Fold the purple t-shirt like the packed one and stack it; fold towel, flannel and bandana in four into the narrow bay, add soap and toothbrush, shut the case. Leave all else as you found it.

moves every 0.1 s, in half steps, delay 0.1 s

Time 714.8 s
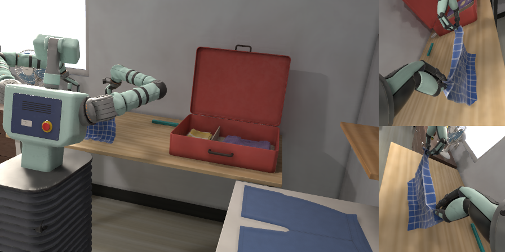C518 R397632724497599489449508585000t514537602i518548605m503548604e468595663 L344632738497599489414491450000t511461601i518455604m504457603e261580695

R510522532 L510522532e523514522
R510522532503502500500 L507522532e523516522
R509522533 L509520530e519516518
R507520532503500500500 L510520532e522520521
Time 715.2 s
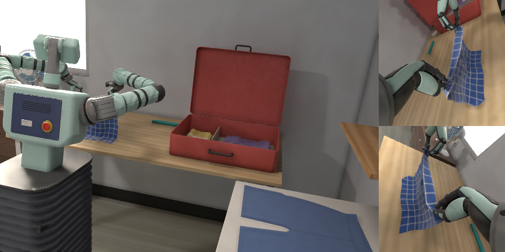C518 R399638732497599489449508586000t514537602i518548605m503548604e466600665 L346638746497599489414492450000t511461601i518455604m504457603e265583699

R509520530 L510522532504500498500e523516519
R510522532503500500500 L510522532e523516519
R509522530 L509522530
R510520532 L509520530
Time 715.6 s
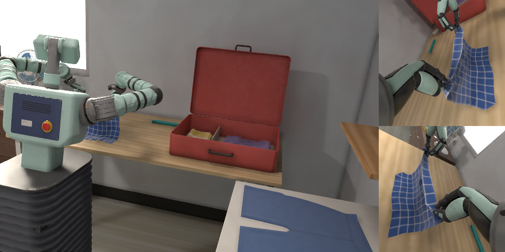C518 R401643740498600490449507586000t514537602i518548605m503548604e463604668 L348643754498600490414493450000t511461601i518455604m504457603e270586703

R509522530503502500500 L509522530503498500500
R508524528504502498500 L508524528
R508526528 L508524528504498498500
R508524528504502498500 L508524528506498499500
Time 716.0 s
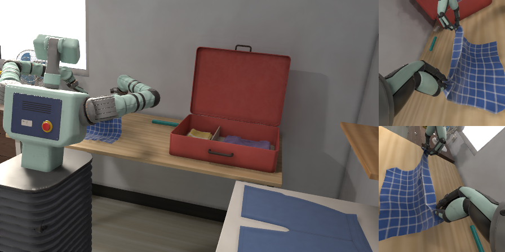C518 R403649747498600492450506586000t514537602i518548605m503548604e460608671 L350649761498600491414494449000t511461601i518455604m504457603e274591707

R508524528 L508524528
R508524528504502501500 L508524528503498500500
R508524528506502499500 L508526528504498498500
R508526528 L508524528
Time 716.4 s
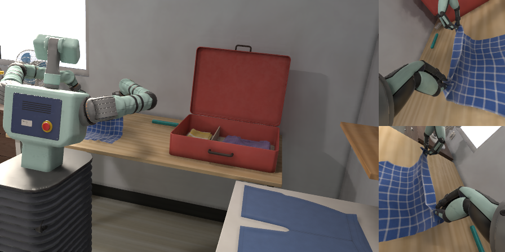C518 R405655754498600494451504587000t514537602i518548605m503548604e456612673 L352655768498600493415495448000t511461601i518455604m504457603e279596710

R508524528503502500500 L508524528503498500500
R508524528504502498500 L508524528506498499500
R508524528 L508524528
R507524526504502498500 L508524528503498500500
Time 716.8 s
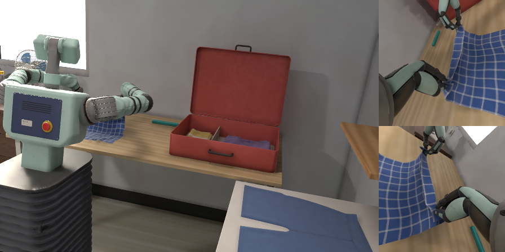C518 R407662761499600496452503587000t514537602i518548605m503548604e451616676 L354662775499600496415497447000t511461601i518455604m504457603e284601712

R507524526 L508526528503498500500
R508524528503502500500 L508524528506498499500
R508524528506502499500 L508524528
R508524528 L508524528503498500500
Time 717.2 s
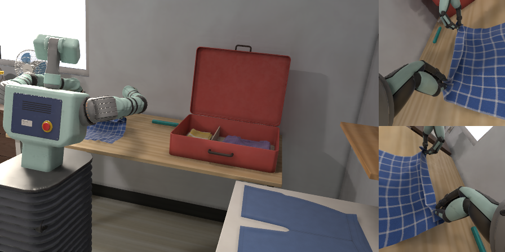C518 R409668768499600497453502588000t514537602i518548605m503548604e444620679 L355668782499600497416498446000t511461601i518455604m504457603e291608714

R508524528504502498500 L510524526504498498500
R506522524 L508522525506498499500
R504512511 L504512514t505480490
hold
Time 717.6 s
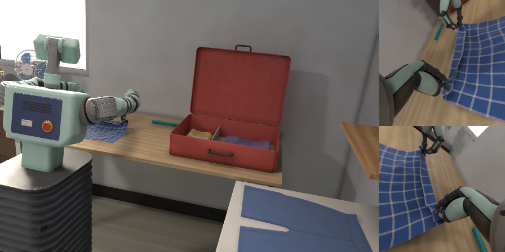C518 R410674775499600499453501588000t514537602i518548605m503548604e432622682 L357674788500600499416499445000t511461601i518455604m504457603e301615715

hold
Lt505480489i498517492m500506497
hold
hold
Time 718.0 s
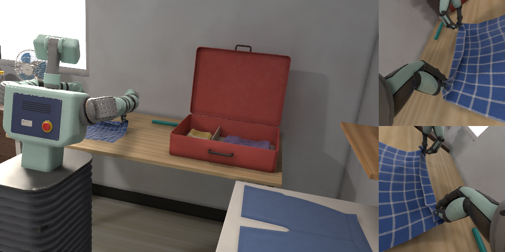C518 R410674775500600500453500588000t514537602i518548605m503548604e429621683 L357674789500600500416500445000t511460602i518454605m504456603e302616714

L499496494
L499494492
hold
hold
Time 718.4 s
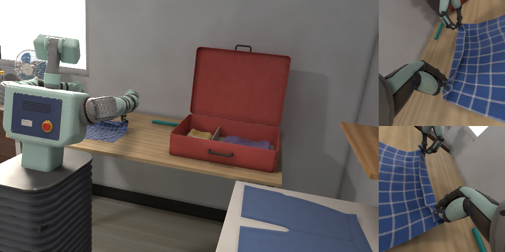C518 R410674775500600500453500589000t514537602i518548605m503548604e429621683 L357674788500600500416500445000t511460602i518454605m504456603e301615715

hold
R497484482 L497486485
R494474469 L493474474
R495470462 L494470469500502500500e470470499
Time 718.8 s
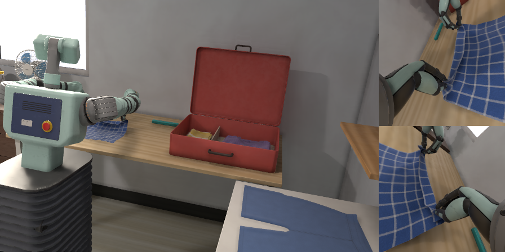C518 R410672774500600500454500589000t514537602i518548605m503548604e432622682 L357672787500600500416500445000t511460602i518454605m504456603e299614715

R494470464 L494470469
R494470466500498500500 L493472471
R493472468 L493474471
R492482465499498502500e529490487 L491482467500502500500
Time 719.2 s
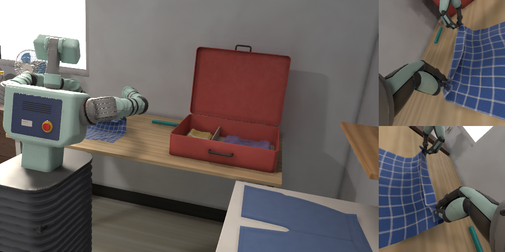C518 R408666767501600500453500588000t514537602i518548605m503548604e445620678 L355667781500600500416500446000t511460602i518454605m504456603e291607714

R492492462e527494486 L491490464500504500500
R491496461500496500500e524500486 L491496461
R491498461e523502488 L491498461
R491498461499498502500e521500487 L491498461498502499500
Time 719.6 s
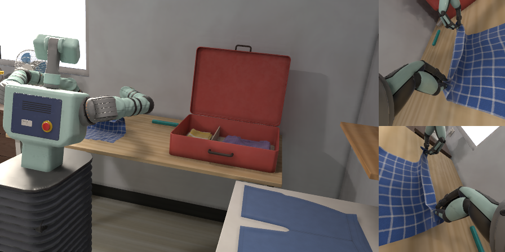C518 R406665759501600501451500587000t514537602i518548605m503548604e453619675 L353665773500600501415500447000t511460602i518454605m504456603e284602712

R492498462499498502500 L492496462498504499500
R492496462 L491494464
R491498461500498500500 L491498461499502502500
R489506463 L492508462
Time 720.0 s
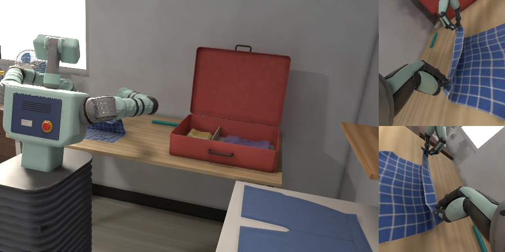C518 R404665751500600501451500587000t514537602i518548605m503548604e459618671 L351665766500600500414500449000t511460602i518454605m504456603e277599710

R492516465 L491518464
R491522467 L491522464
R491522467 L492520465
R492522465 L492520465
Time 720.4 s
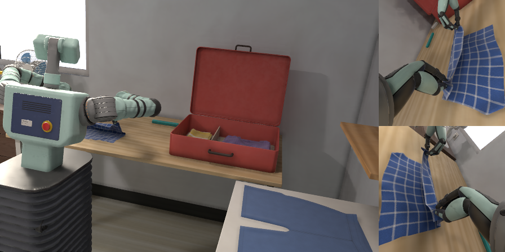C518 R402669744500600501450500587000t514537602i518548605m503548604e462620668 L349670758500600500414500449000t511460602i518454605m504456603e273598708

R491522464499498502500 L492522465
R491522464 L490522465
R491522467 L492522465
R493522471 L494522469
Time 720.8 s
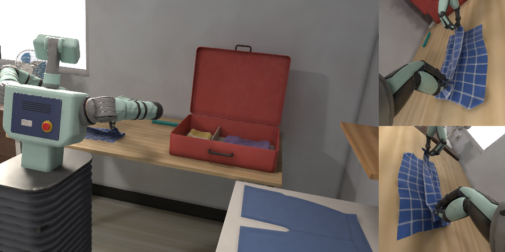C518 R400675737500600500450500586000t514537602i518548605m503548604e465623665 L347675751500600500414500449000t511460602i518454605m504456603e270599706

R495524475 L493524474e502504501
R494524476 L494524476e503506503
R494524476 L495524478
R495524478 L495524475
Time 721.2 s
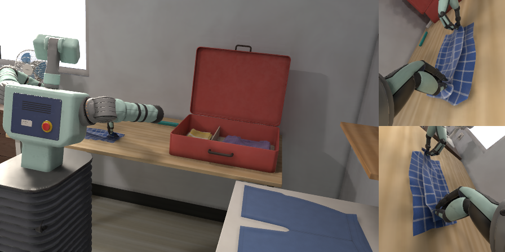C518 R399681731500600500449500586000t514537602i518548605m503548604e466626663 L346681746500600500414500449000t511460602i518454605m504456603e269600706

R495522478 L495520478
R497512485 L497512485
L501502493
hold
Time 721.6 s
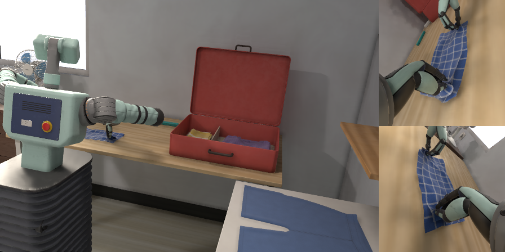C518 R398685728500600500449500586000t514537602i518548605m503548604e467630662 L345685742500600500414500449000t511460602i518454605m504456603e267602706

hold
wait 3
L500498500
hold
hold
